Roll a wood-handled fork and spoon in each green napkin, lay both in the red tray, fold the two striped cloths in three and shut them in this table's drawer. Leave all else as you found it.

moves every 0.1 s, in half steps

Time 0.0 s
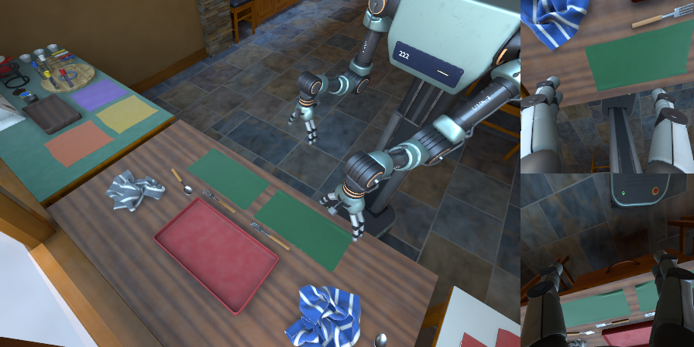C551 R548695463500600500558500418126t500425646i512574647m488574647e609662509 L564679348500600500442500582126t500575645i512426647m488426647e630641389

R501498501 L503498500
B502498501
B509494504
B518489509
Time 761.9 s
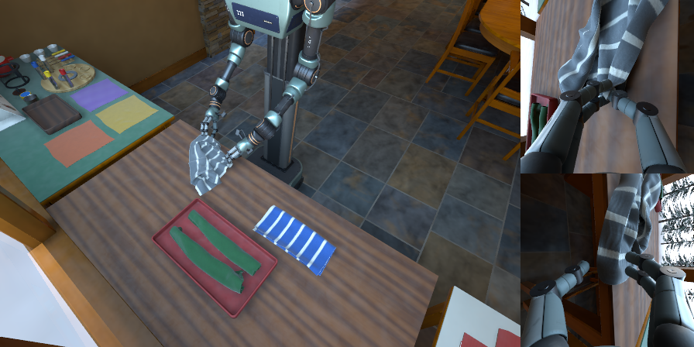C551 R435738504480551416466416458051t500465645i512533647m488534647e480651597 L466728452428568485548564560000t500504645i512499646m488499646e555656517

R504502499483500514500
R500500497487500510500
R495498494
R493496491
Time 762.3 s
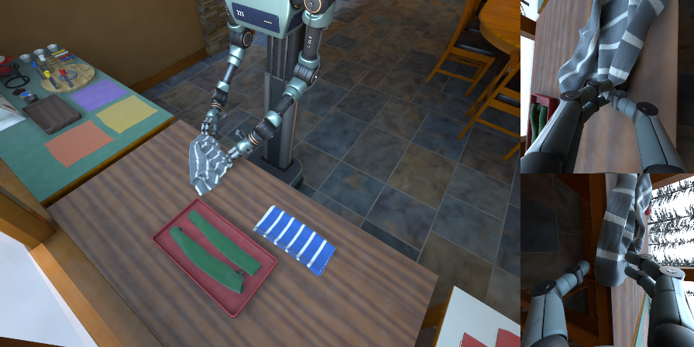C551 R434738503477543413471412464050t500466646i512533647m488533647e479652595 L466728452428568485548564560000t500504645i512499646m488499646e555656517

R493496491t500501500i500499500m500499500
R495496494t500504500i500497500m500497500
R499494498t500502500i500498500m500498500
R501492502t500504499i500497499m500497499
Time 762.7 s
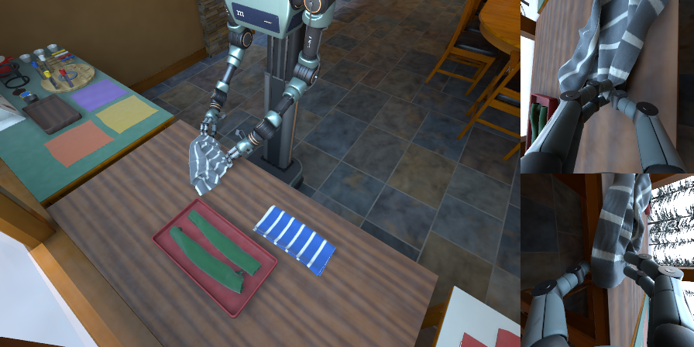C551 R433737502477544413471412463047t500467646i512531647m488531647e479653595 L466728452428568485548564560000t500504645i512499646m488499646e555656517

R502488503t500509498i500494499m500494499
R502488503t500506499i500497500m500497500
R502488503t500506499i500497500m500497500
R502490503t500506500i500496500m500496500
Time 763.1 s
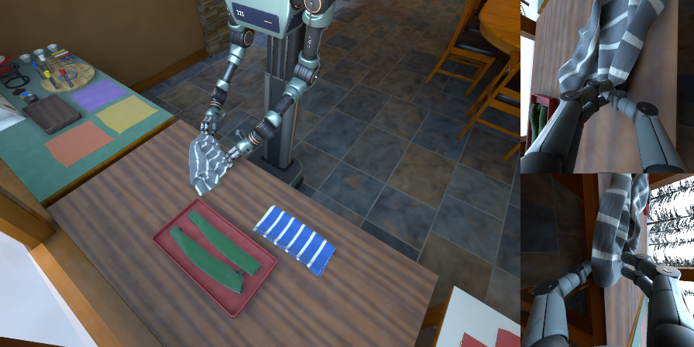C551 R434735502477544413471412463038t500472645i512527646m488527646e480652596 L466728452428568485548564560000t500504645i512499646m488499646e555656517

R502490503t500499501i500499501m500499501
R502490503t500501500i500498500m500498500
R504492505t500500501
R504494505t500504499i500498499m500498499
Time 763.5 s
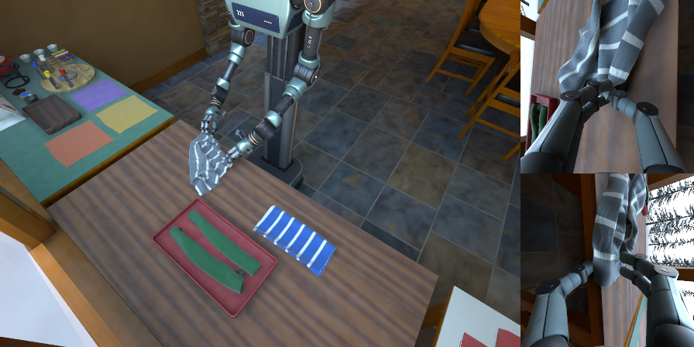C551 R434734503477544413471412463035t500473645i512525646m488525646e481651598 L466728452428568485548564560000t500504645i512499646m488499646e555656517

R502492503t500507498i500496499m500496499
R503492500502500499500t500501500i500499500m500499500
R503492500503500498500t500505499i500496500m500496500
R501492502505500496500t500498501i500501501m500501501
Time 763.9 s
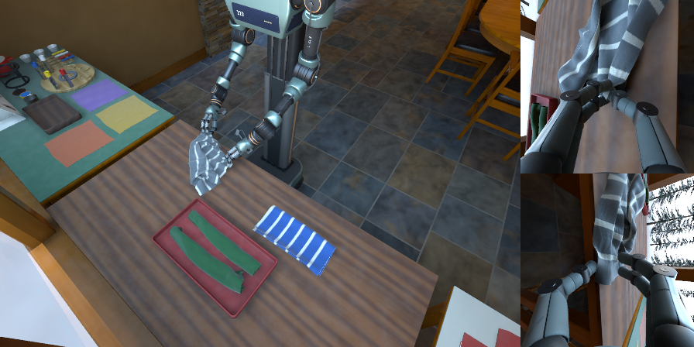C551 R435733503477545413470412462029t500477645i512523646m488523646e482650599 L466728452428568485548564560000t500504645i512499646m488499646e555656517

R501492502505500496500t500505499i500496499m500496499
R500494500505500496500t500499500i500501500m500501500
R500494500505500496500t500505499i500495499m500495499
Rt500499501i500501501m500501501
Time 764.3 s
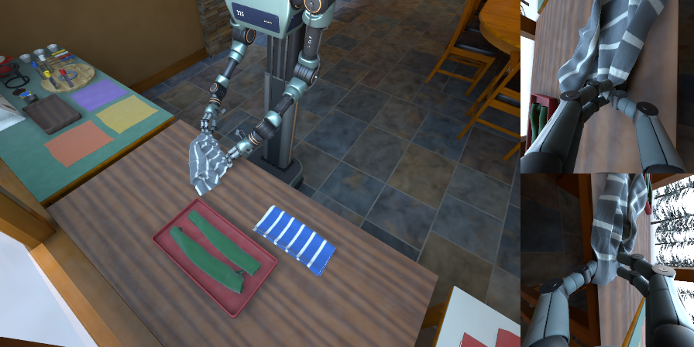C551 R434731503479549415467415459023t500480644i512520646m488520646e483650600 L466728452428568485548564560000t500504645i512499646m488499646e555656517

Rt500505499i500496499m500496499
R501498502t500497501i500501501m500501501
hold
R500498500t500498501i500501501m500501501
R496494498503500498500t500502500i500499500m500499500
R489490496506500495500t500500501
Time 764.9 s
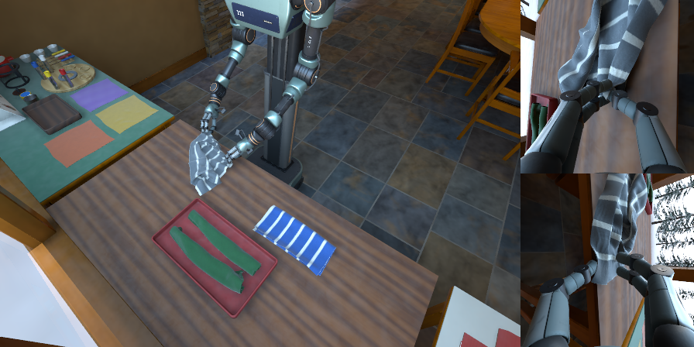C551 R434731503479550416467415458024t500479645i512520647m488520647e483650600 L466728452428568485548564560000t500504645i512499646m488499646e555656517

R487490493t500503499i500497499m500497499
R486494488t500505499i500496499m500496499
R484496482t500506498i500496499m500496499
R480498478
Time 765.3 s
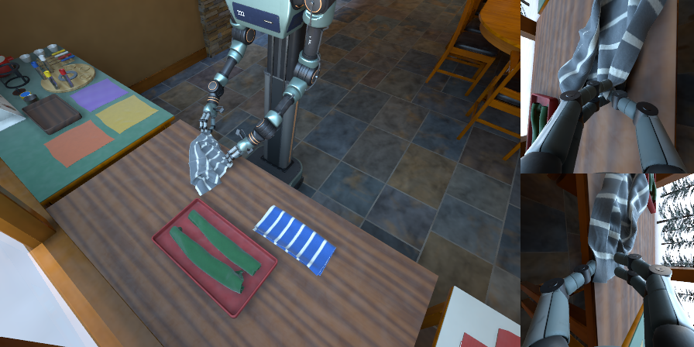C551 R433730503481553417465418456021t500478645i512517646m488517646e482650600 L467728452428567485547564560000t500504645i512499646m488499646e555656517

hold
R478496479
hold
hold
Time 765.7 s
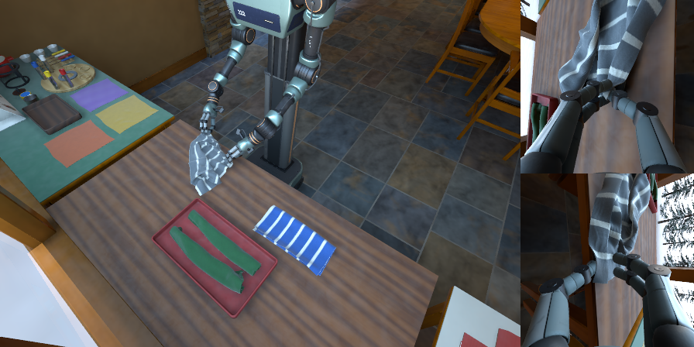C551 R433731503481553417464418455020t500479644i512516645m488516645e482650600 L467728453428567485547564560000t500504645i512499646m488499646e555656517

hold
hold
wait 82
R481492479t500504500
R484492482t500502501i500502501m500502501
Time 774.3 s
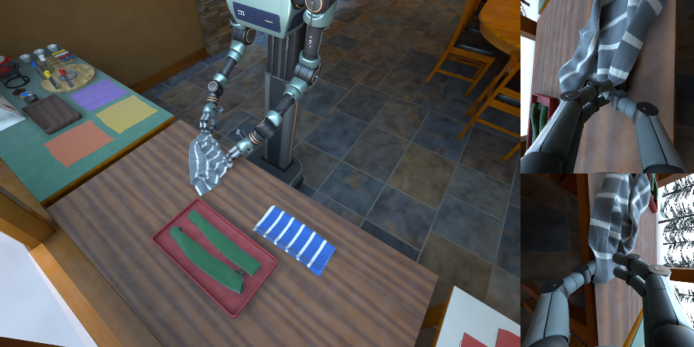C551 R433731503481553418464418455020t500478645i512516645m488516645e482650600 L467728452428567485547564560000t500504645i512499646m488499646e555656516

R484492482t500501501i500504501m500504501
Rt500501500i500504501
hold
Rt500503500
R485496484
R486494485
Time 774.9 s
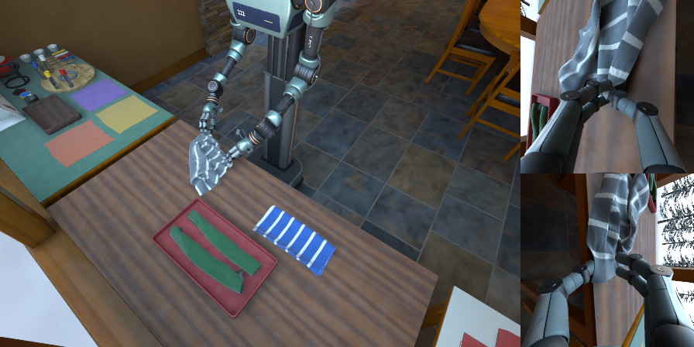C551 R433730503481553417464418455026t500476645i512519646m488519646e482650600 L467728452428567485547564560000t500504645i512499646m488499646e555656517

R487490487t500505500
R487490487
R490490487t500507499
R491490489498502504500t500509499
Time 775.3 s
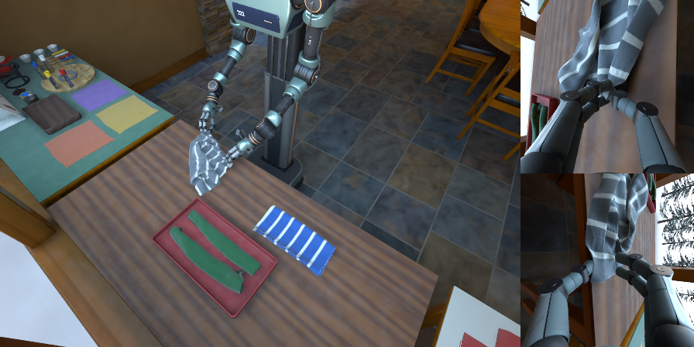C551 R433729503481553417464418456028t500474647i512519646m488520646e482650600 L467728452428568485548564560000t500504645i512499646m488499646e555656517

R491490489
Rt500511498
Rt500509498
R490492487t500510497i500497500m500497500
R488492484t500511496i500496499m500496499
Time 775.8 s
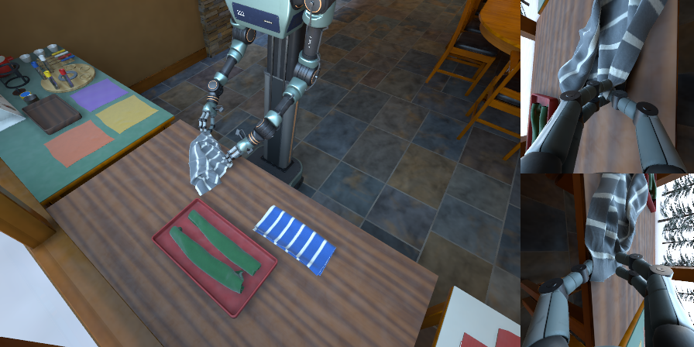C551 R433729503480553418464418455029t500473647i512519646m488519646e483650600 L467728452428568485548564560000t500504645i512499646m488499646e555656517

R485492481
R481492476t500511497
R475494471497500505500
R471494467
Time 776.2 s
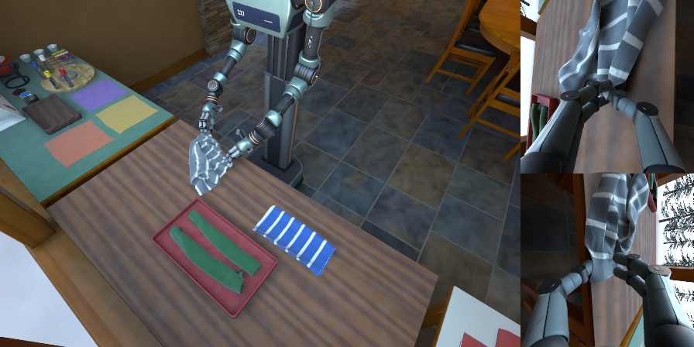C551 R433729502481554418464419455025t500474646i512516646m488516645e482650600 L467728453428567485547564560000t500504645i512499646m488499646e555656517

R470492465
hold
hold
hold
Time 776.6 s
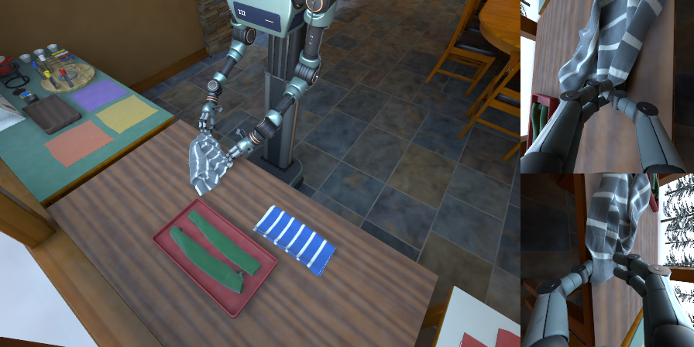C551 R433730502481555419463419454024t500474645i512516645m488516645e482650599 L467728453428567485547564560000t500504645i512499646m488499646e554656516

hold
hold
hold
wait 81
R474490470
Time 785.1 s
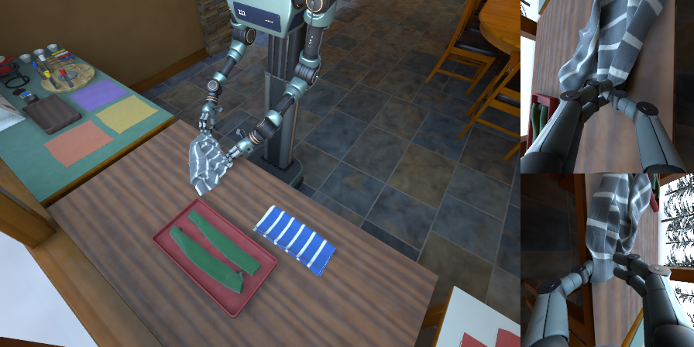C551 R433730502482555419463420453024t500474645i512516645m488516645e482650599 L467728453428567485547564560000t500504645i512499646m488499646e554656516

R479490476
R482492481
R486492485
R490492490
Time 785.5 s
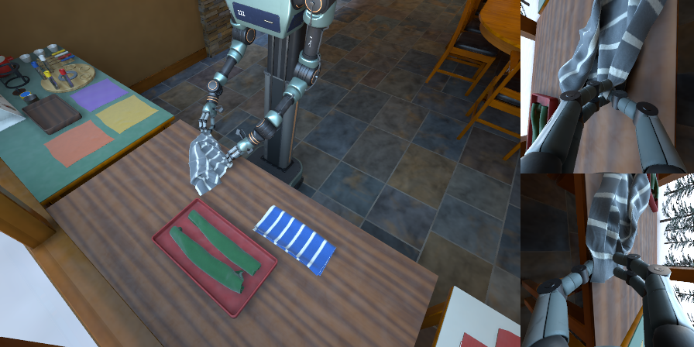C551 R433730502481554418464419454024t500475645i512516645m488516645e483650600 L467728452428567485547564560000t500504645i512499646m488499646e554656516

R492492493
hold
Rt500505499i500504501m500504501
R493492491
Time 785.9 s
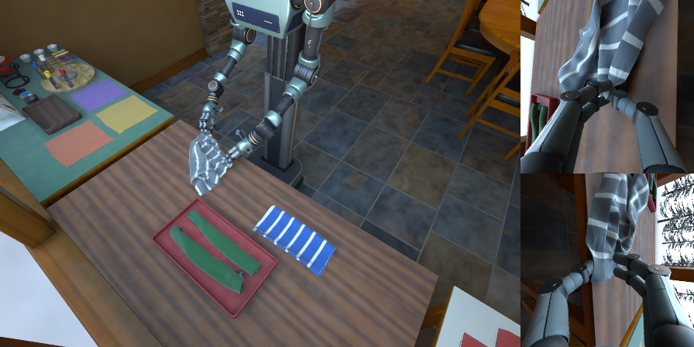C551 R433729503480553418465418455024t500475646i512516646m488516646e483650600 L467728452428568485548564560000t500504645i512499646m488499646e555656517

Rt500506499i500504501
Rt500508499
R495494494
R498494497t500510498
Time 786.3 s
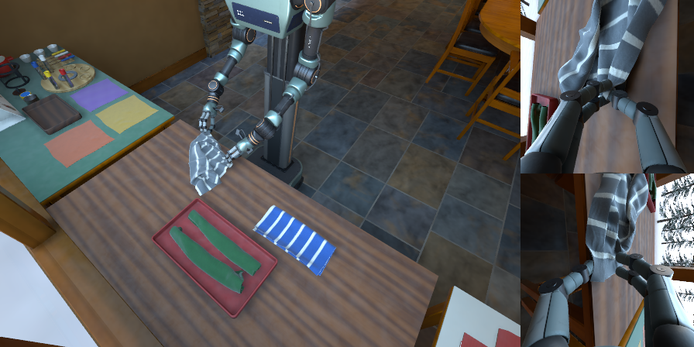C551 R433729503480553418465418456027t500475647i512520646m488519646e483650600 L467728452428568485548564560000t500504645i512499646m488499646e555656517

R500494500t500510498
R502494503t500506498
Rt500498500
Rt500496501
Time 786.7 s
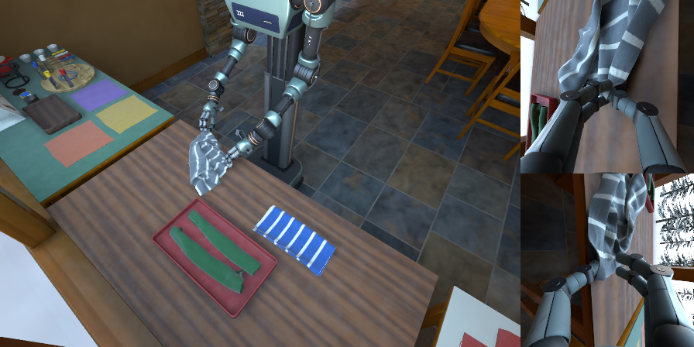C551 R433728503479552417466417456021t500482645i512520646m488520646e484649601 L466728452428568485548564560000t500504645i512499646m488499646e555656517

Rt500496501
hold
hold
hold
R496498495502500499500
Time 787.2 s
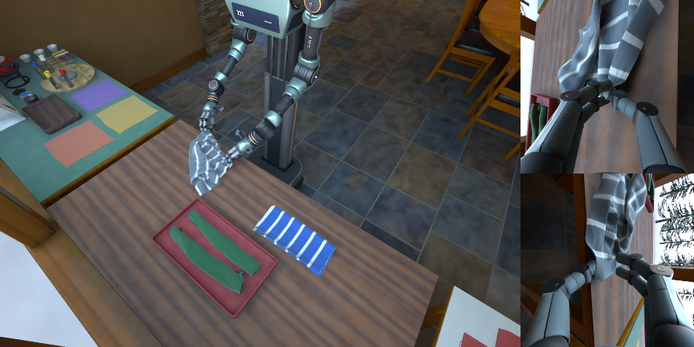C551 R433729503479552417466417456023t500479645i512520646m488520646e484649601 L466728452428568485548564560000t500504645i512499646m488499646e555656517

R494498492t500501500i500499500
R491498489502500496500
R493500491
R491498489503500498500
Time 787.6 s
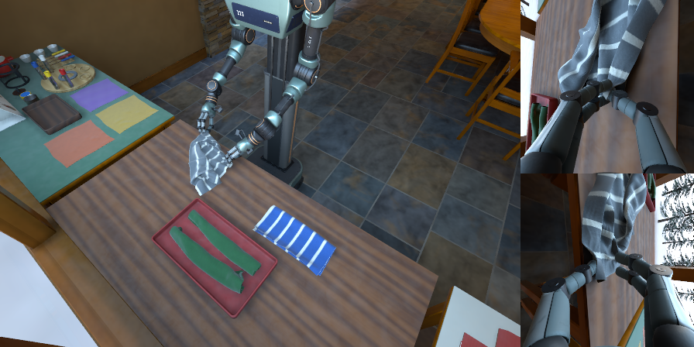C551 R431728501480554418464418455022t500480645i512519646m488520646e482650600 L466728452428568485548564560000t500504645i512499646m488499646e555656517

R493500491503500498500
hold
R499500498i500501500
hold
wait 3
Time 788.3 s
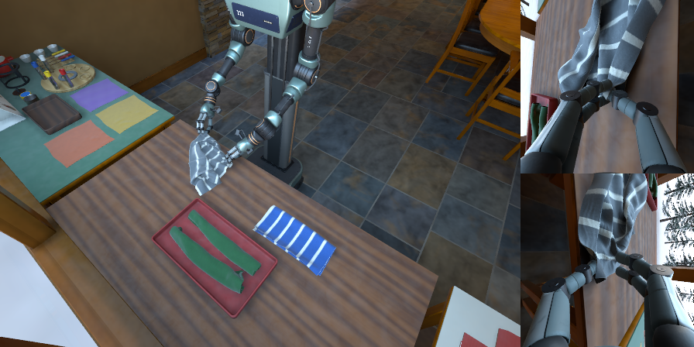C551 R430729500481555419463419454022t500480645i512520646m488520646e481651598 L466728452428568485548564560000t500504645i512499646m488499646e555656517

R500500500503500498500t500502500i500499500m500499500
R500502500508498494500t500507498i500495499m500495499
R499502498509498493500t500501500i500499500m500499500
R499502498509500493500t500506498i500495499m500495499
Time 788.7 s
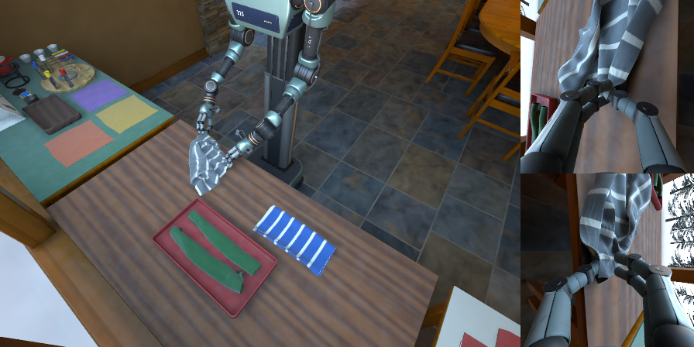C551 R430729500484559421461422450016t500484644i512517646m488517646e481651598 L466728452428568485548564560000t500504645i512499646m488499646e555656517

R499500498508502494500t500501501i500498501m500498501
R500500500508500494500t500503501i500496501m500497501
R501502502i500496501m500497501
R501502502t500502499i500497499m500497499
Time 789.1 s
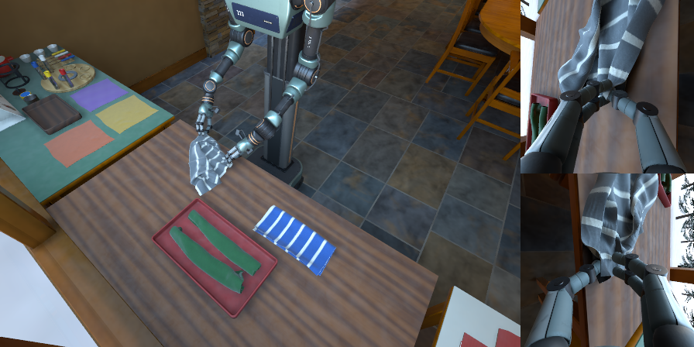C551 R430730499486563424458427447011t500486645i512514647m488514647e480651597 L466728452428568485548564560000t500504645i512499646m488499646e555656517

R502502503t500510496i500492497m500492497
Rt500502499i500498499m500498499
R502500503t500507497i500493498m500494498
R501500502t500511495i500490496m500490496
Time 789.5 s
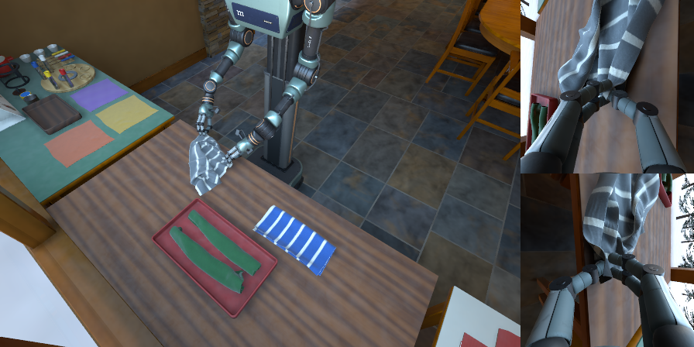C551 R430730500486563424458427447001t500491643i512509645m488510645e480651597 L466728452428568485548564560000t500504645i512499646m488499646e555656517

R501500502t500516492i500487494m500487494
Ri500489495m500489495
Ri500489495
hold
Rm500488495
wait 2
R496490498503500498500t500513493 L500492500
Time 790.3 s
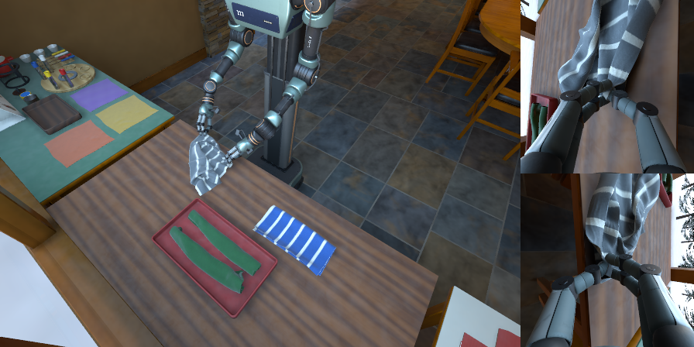C551 R430730500486563424458427447000t500495642i512505644m488507644e480651597 L466728452428568485548564560000t500504645i512499646m488499646e555656517

R491478492505500496500 L500484500
R486470488505500496500 L500476500502502499500
R489470489505500496500 L502474499
R489466489503500495500i500489495 L500472497
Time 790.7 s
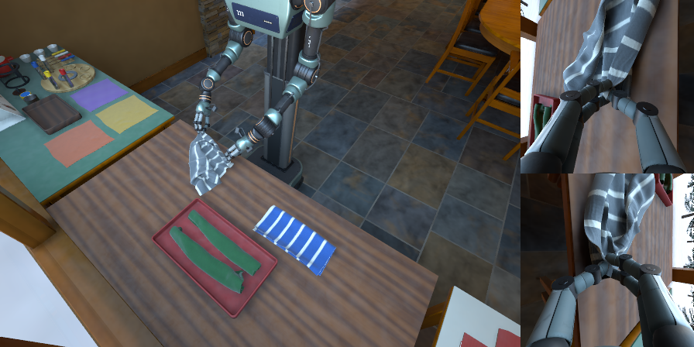C551 R428726498488566426456430444000t500495642i512505644m488507644e479652597 L466724452428568486548563560000t500504645i512499646m488499647e555656517

R490464487503500495500 L502470499503500500500
R491462489505500496500 L500466500
R491460489505498496500 L503464500503500498500
R491456489503498495500 L504460499
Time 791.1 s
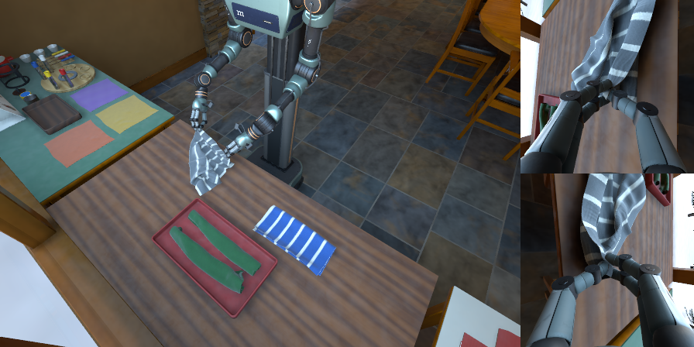C551 R426718495490569428454433442000t500495642i512505644m488507644e478652596 L467718451429569487549562561000t500504645i512499646m488499647e555655519

R493456488502498493500 L503458498502500499500
R495452487502498493500 L505454496502500499500
R498446484502498493500 L506448495503500498500
R498442484502498493500 L511444494
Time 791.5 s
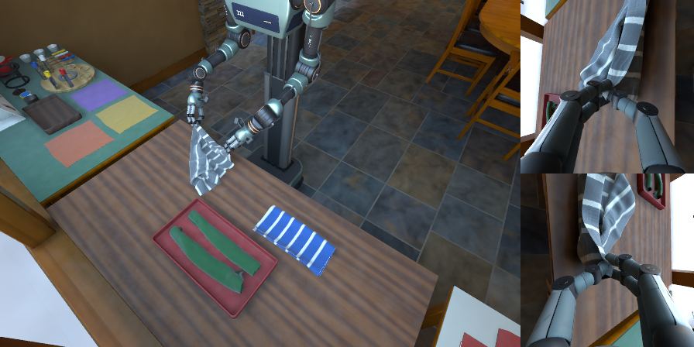C551 R425708493494571430452436440000t500495642i512505644m488507644e476653595 L467709451430570488550560563000t500504645i512499646m488499646e556655520

R499440483502496493500 L512440493503500498500
R499440483503496495500 L511440494
R501438482503498495500 L509436493502500499500
R502438483502498493500 L509438493500500497500
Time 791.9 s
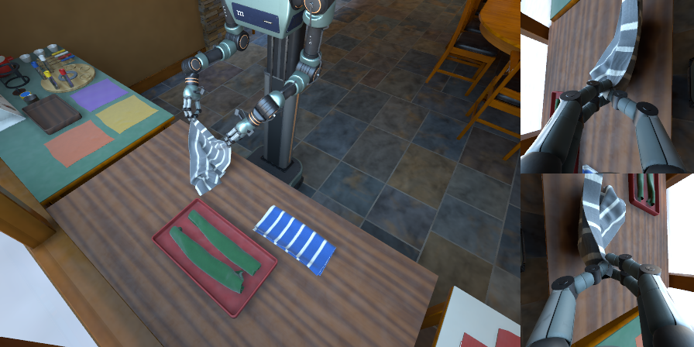C551 R424696489499573431450440438000t500495642i512505644m488507644e474654591 L469697449431571489550558564000t500504645i512499646m488499646e557655519

R502436486502498493500 L509434493502500496500
R501438489502496493500 L509436495
R501438492502496493500 L508436497502500499500
R502440493502498493500 L506440498503500500500
